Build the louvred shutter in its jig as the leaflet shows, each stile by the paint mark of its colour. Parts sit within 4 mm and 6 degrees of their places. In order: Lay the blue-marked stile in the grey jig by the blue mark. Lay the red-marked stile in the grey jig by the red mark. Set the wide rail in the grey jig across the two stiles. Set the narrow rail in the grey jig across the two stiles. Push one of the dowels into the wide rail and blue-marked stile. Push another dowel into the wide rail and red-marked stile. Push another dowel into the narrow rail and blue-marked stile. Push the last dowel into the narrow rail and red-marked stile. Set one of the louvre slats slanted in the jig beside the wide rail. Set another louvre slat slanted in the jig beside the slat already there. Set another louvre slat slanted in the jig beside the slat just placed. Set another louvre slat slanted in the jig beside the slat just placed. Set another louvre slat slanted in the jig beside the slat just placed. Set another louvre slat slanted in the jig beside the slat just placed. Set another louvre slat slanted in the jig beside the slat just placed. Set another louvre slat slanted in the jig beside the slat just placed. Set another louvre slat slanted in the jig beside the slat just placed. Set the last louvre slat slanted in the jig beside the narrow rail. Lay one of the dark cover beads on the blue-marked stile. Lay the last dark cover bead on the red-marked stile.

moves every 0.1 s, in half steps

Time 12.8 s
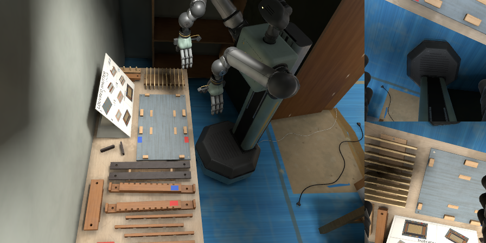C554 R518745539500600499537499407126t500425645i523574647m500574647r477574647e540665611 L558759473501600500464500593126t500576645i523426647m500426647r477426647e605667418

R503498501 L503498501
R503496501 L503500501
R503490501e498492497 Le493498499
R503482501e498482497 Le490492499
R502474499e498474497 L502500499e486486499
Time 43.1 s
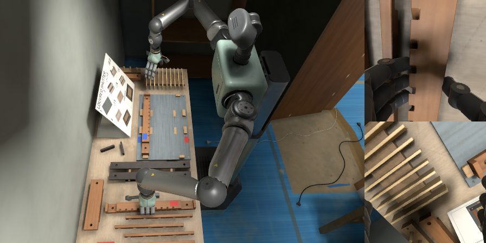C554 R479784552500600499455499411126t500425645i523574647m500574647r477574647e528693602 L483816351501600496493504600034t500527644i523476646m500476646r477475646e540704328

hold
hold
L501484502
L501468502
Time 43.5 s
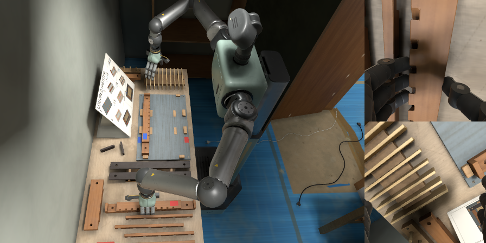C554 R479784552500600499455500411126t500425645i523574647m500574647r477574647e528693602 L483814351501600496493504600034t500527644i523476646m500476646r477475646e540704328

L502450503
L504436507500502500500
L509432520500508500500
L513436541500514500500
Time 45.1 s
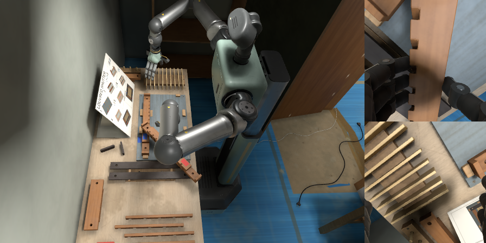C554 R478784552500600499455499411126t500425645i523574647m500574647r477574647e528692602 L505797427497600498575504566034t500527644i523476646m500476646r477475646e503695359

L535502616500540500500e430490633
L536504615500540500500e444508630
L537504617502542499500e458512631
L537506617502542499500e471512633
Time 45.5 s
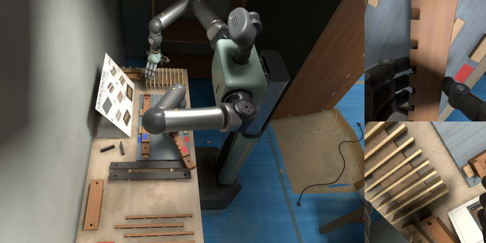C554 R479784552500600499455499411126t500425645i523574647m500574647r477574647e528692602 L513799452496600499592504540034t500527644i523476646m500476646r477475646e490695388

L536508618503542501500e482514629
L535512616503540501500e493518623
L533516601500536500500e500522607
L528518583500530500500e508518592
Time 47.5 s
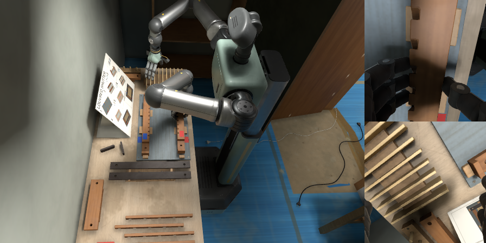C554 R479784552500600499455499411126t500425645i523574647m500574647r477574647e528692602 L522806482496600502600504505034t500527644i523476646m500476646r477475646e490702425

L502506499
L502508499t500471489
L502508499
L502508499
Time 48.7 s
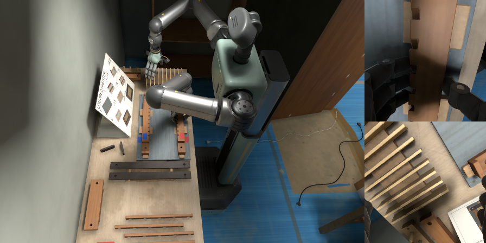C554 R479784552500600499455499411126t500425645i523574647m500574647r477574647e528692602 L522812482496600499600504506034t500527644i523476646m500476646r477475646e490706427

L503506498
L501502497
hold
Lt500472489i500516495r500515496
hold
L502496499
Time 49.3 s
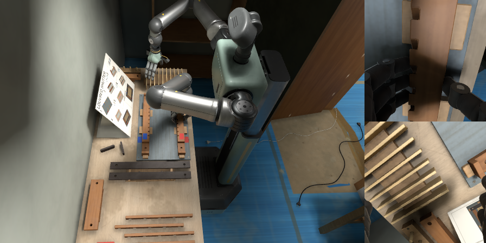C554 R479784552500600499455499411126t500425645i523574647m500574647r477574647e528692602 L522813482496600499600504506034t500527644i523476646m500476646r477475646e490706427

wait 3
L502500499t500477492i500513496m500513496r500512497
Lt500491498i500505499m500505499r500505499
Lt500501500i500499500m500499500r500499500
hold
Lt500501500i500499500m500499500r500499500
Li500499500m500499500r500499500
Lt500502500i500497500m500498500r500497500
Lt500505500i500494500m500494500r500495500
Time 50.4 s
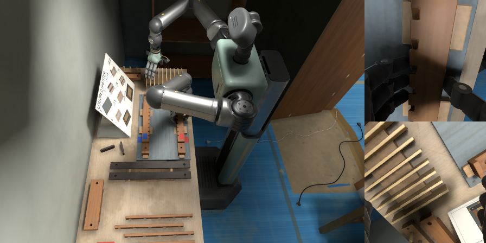C554 R479784552500600499455499411126t500425645i523574647m500574647r477574647e528692602 L522813482496600499600504506039t500530645i523473646m500473646r477473646e490706428

Lt500506500i500495500m500495500r500495500
Lt500504500
Lt500501500
hold
L503496498
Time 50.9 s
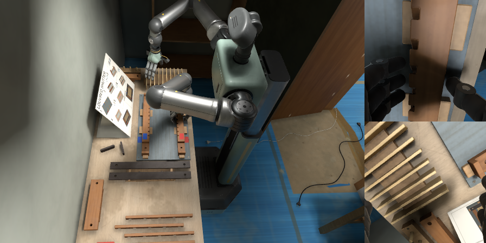C554 R479784552500600499455499411126t500425645i523574647m500574647r477574647e528692602 L521813482496600499600504506048t500534645i523468647m500468647r477468646e490706428

L503488498
L501476497
L496462489500494500500
L488454479500486500500t500501500i500498500m500498500r500498500
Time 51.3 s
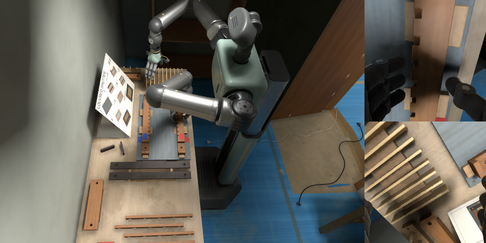C554 R479784552500600499455499411126t500425645i523574647m500574647r477574647e528692602 L521808481496600499600504508048t500534645i523468647m500468647r477468646e490703426

L476458461501474497500t500505500i500495500m500495500r500495500e492462449
L462466443501464497500t500508500i500491500m500491500r500491500e494450435
L451478429501454497500t500511500i500489500m500489500r500489500e494460412
L445488418501448497500t500512500i500488500m500488500r500488500e499482400
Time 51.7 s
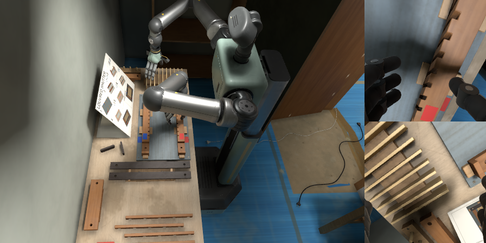C554 R479784552501600499455499411126t500425645i523574647m500574647r477574647e528692601 L513801471498600499595502532061t500540645i523461647m500461647r477461647e488694412

L443492415503446496500t500513500i500488500m500488500r500488500
L443494415503446496500t500513500i500488500m500488500r500488500
L443498415501444497500t500511500i500490500m500490500r500490500
L442500416502446499500
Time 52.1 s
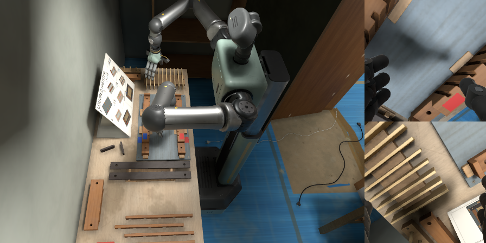C554 R479784552500600499455499411126t500425645i523574647m500574647r477574647e528692602 L500800452501600500573499568088t500553645i523447647m500448647r477447647e491693388

L442500416503446498500
L443500415503446498500e535514403
L442500413502444499500
L443500415503444501500
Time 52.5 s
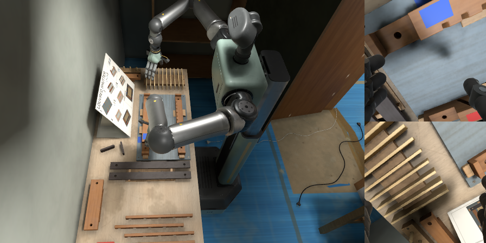C554 R479784552500600499455499411126t500425645i523574647m500574647r477574647e528692602 L487801434502600503540497592094t500557645i523445647m500445647r477445647e498696367

L443500415503446501500
L443500415503446501500
L444500416503446501500
L444502416503446501500
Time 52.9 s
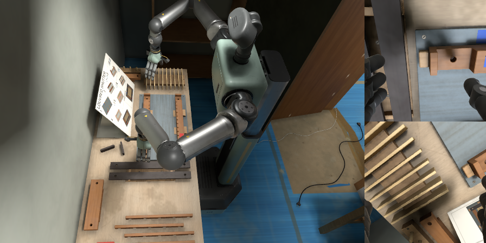C554 R479784552500600499455499411126t500425645i523574647m500574647r477574647e528692602 L474801416500600506499494600095t500557645i523445647m500445647r477445647e507697354

L443502417503446501500
L443502417503446501500
L444502416504446503500
L443502415504444503500
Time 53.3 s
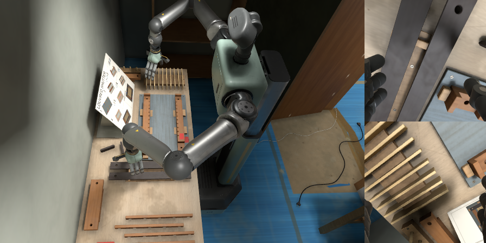C554 R479784552500600499455499411126t500425645i523574647m500574647r477574647e528692602 L461802398497600508459492591095t500557645i523445647m500445647r477444647e513699346

L443502415502444503500
L442502416502444503500e504502495
L443504417502446503500e498502501
L443502417500446504500e495510503
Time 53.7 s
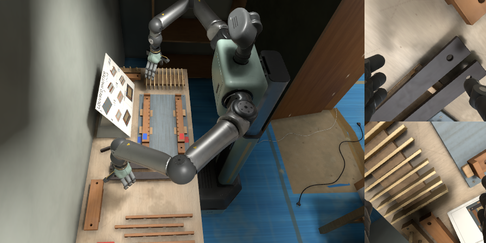C554 R479784552500600499455499411126t500425645i523574647m500574647r477574647e528692602 L448803380492599508426489567095t500557645i523445647m500445647r477444647e515701344

L445506418500444504500
L443504417500444504500
L445506418500446504500
L445508421500448504500
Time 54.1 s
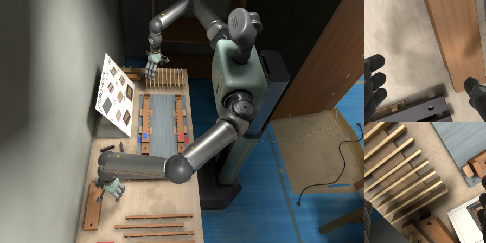C554 R479784552500600499455499411126t500425645i523574647m500574647r477574647e528692602 L435804362488599504406487531095t500557645i523445647m500445647r477444647e512704347

L450514427500450504500
L457518439500458504500
L470520455499470503500
L483518473498482501500
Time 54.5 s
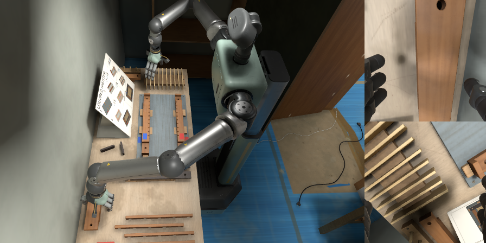C554 R479784552500600499455499411126t500425645i523574647m500574647r477574647e528692602 L425809349485599500401485500095t500557645i523445647m500445647r477444647e506710354

L493510488498490501500
hold
hold
hold
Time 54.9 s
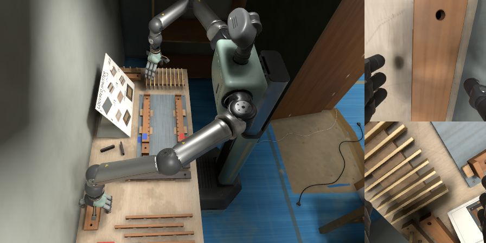C554 R479784552500600499455499411126t500425645i523574647m500574647r477574647e528692602 L424810347485599499401485496095t500557645i523445647m500445647r477444647e505711357

hold
hold
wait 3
L503508501
L502518499501498502500
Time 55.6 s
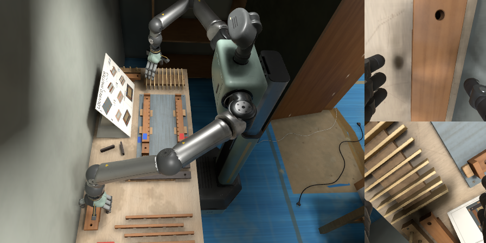C554 R479784552500600499455499411126t500425645i523574647m500574647r477574647e528692602 L424811347485599499401485496095t500557645i523445647m500445647r477444647e505712357

L502528499
L503530498500498500500t500496500i500501500m500501500r500501500
L503526498t500492500i500505500m500505500r500505500
L503518501t500489500i500508500m500508500r500508500
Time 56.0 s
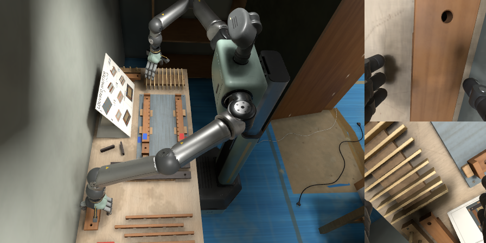C554 R479784552500600499455499411126t500425645i523574647m500574647r477574647e528692602 L424817347485599499401485494091t500554645i523446647m500446647r477445647e503716359

Lt500490500i500511500m500511500r500511500
L504500500t500504500i500512500m500512500r500512500
L504498500t500506500i500512500m500512500r500512500
Li500512500m500512500r500512500
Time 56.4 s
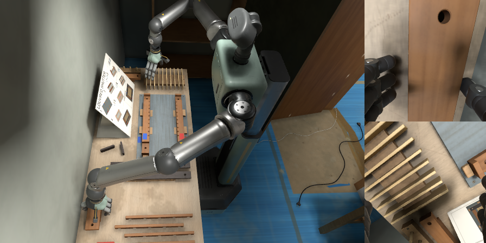C554 R479784552500600499455499411126t500425645i523574647m500574647r477574647e528692602 L424818347485599499401485494076t500552645i523458647m500458647r477458647e503717360

Lt500497500i500501500m500501500r500501500
Lt500482499i500506499m500506499r500506499
Lt500494500i500502500m500502500r500502500
Lt500494500i500505500m500505500r500505500
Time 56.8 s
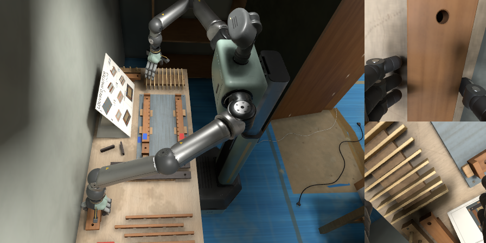C554 R479784552500600499455499411126t500425645i523574647m500574647r477574647e528692602 L424818347485599499401485494063t500546645i523465646m500465646r477465646e503717360

Lt500495500i500502500m500502500r500502500
Lt500480498i500510499m500510499r500510499
Lt500467493i500516497m500516497r500516497
Lt500466491i500518496m500517496r500517496
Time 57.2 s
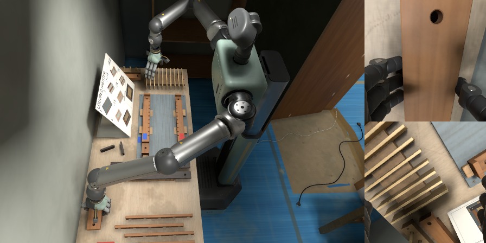C554 R479784552500600499455499411126t500425645i523574647m500574647r477574647e528692602 L424818347485599499401485494056t500542645i523467646m500468646r477469646e503717360

Lt500465490i500521495m500520495r500518496
Lt500467491
Lt500469492i500520496m500519496
Lt500470492i500519496m500518496r500517496
L503496501t500471493i500518496m500517496r500516496
L503486501r500515497
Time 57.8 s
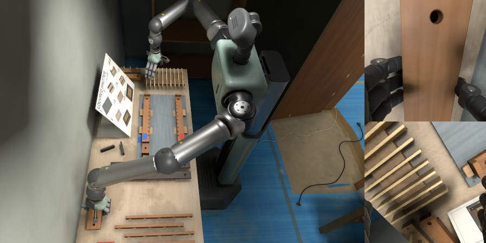C554 R479784552500600499455499411126t500425645i523574647m500574647r477574647e528692602 L424818347485599499401485494055t500541645i523468647m500469646r477469646e503717360

L503472501t500472493
L504452500
L508438502
L518428508500506500500i500517496m500516496
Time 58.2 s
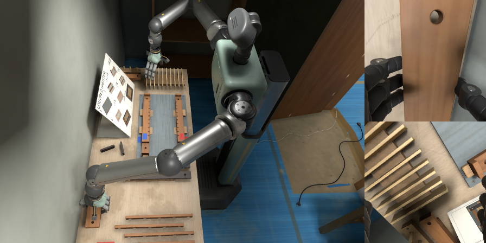C554 R479784552501600499455499411126t500425645i523574647m500574647r477574647e528692602 L424808347485599499401485495055t500541645i523468647m500469646r477469647e505711356

L533430514500514500500t500472494
L555440524500526500500
L578452537500536500500t500473494
L593466549500542500500
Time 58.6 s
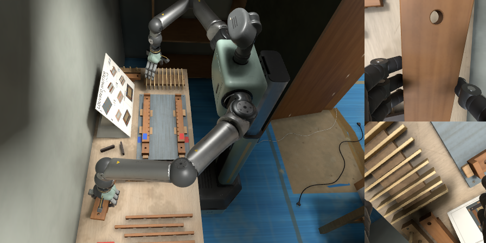C554 R479784552501600499455499411126t500425645i523574647m500574647r477574647e529692602 L437796353484599501403484516055t500541645i523468647m500469646r477469647e517703343

L601478558500546500500e566478450
L599486566500548500500
L595488573500548500500
L590492580502548499500
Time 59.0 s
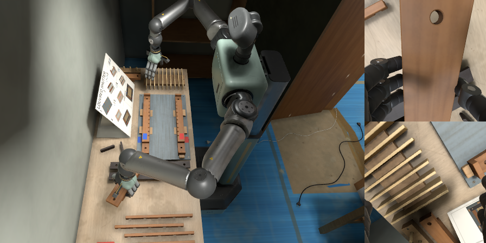C554 R479784552501600499455500411126t500425645i523574647m500574647r477574647e528692602 L458794367485599506414484549055t500541645i523468647m500469646r477469647e531699333

L586494585502548499500
L583496587499548498500
L576498591499548498500
L568500597500548500500
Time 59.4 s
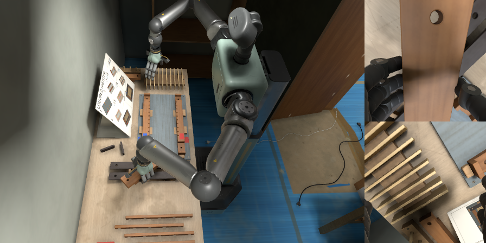C554 R479784552500600499455499411126t500425645i523574647m500574647r477574647e528692602 L475793386488599510437485576055t500541645i523468647m500469646r477469647e534700330

L564502602500548500500e469496517
L557504603500548500500e454494528
L549506605500548500500e441496537
L544512608501548502500e431504550
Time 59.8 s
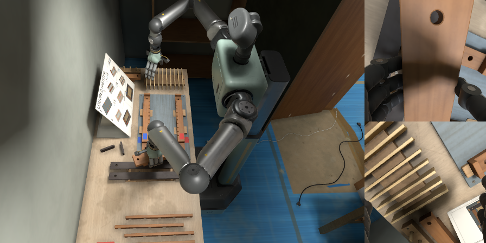C554 R479784552500600499455499411126t500425645i523574647m500574647r477574647e528692602 L486795409491599513468485594055t500541645i523468647m500469646r477469647e525699336

L538518609501546502500e424506561
L530524595500540500500
L522526577500534500500
L515528551502524499500
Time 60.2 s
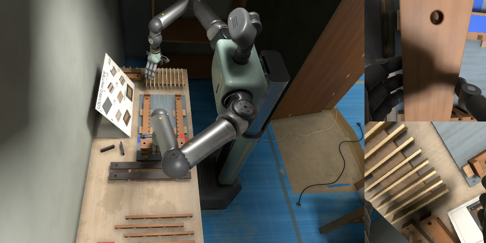C554 R478784552500600499455499411126t500425645i523574647m500574647r477574647e528692602 L492801429494599515496485599055t500541645i523468647m500469646r477469647e510702349

L509524529502514499500
L506514510
hold
hold
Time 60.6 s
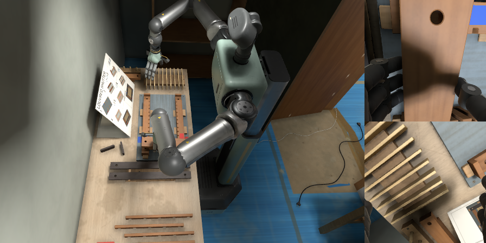C554 R479784552500600499455499411126t500425645i523574647m500574647r477574647e528692602 L493804431495599515500485599055t500541645i523468647m500469646r477469647e507704353

hold
hold
hold
L501496497
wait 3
L502500499
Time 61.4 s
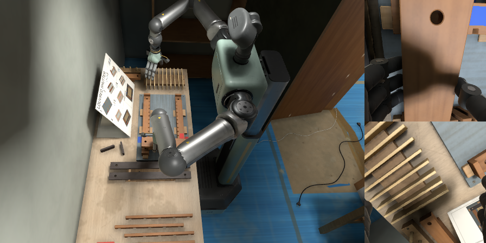C554 R479784552500600499455499411126t500425645i523574647m500574647r477574647e528692602 L493804431495599515500485599055t500541645i523468647m500469646r477469647e507704352

L502506499498498497500
L503508501499496494500
L501508502
L500508500
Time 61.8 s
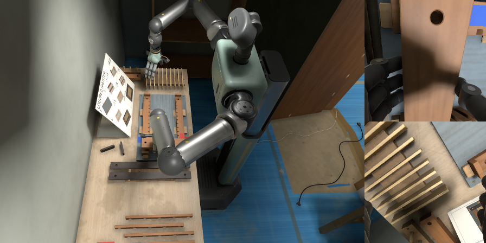C554 R479784552500600499455499411126t500425645i523574647m500574647r477574647e528692602 L493806431498599515498485599055t500541645i523468647m500469646r477469647e507705354

L502508499
L503508498
L502508499
L502510499
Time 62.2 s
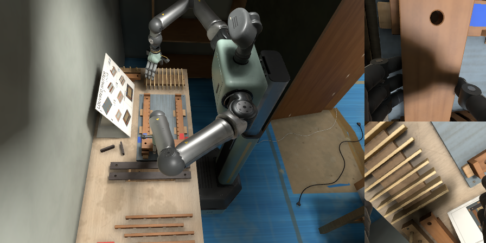C554 R479784552500600499455499411126t500425645i523574647m500574647r477574647e528692602 L493808431497599515498485599055t500541645i523468647m500469646r477469647e506707354

L502510499
L502508499
L506504499
L511500499
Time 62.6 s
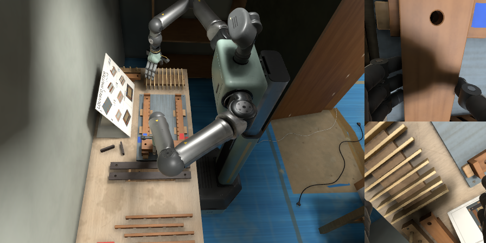C554 R479784552500600499455499411126t500425645i523574647m500574647r477574647e528692602 L493810431498599515498485599055t500541645i523468647m500469646r477469647e506708354

L509502500
L504506500501500497500
L502510499500500496500
L502510499500500496500
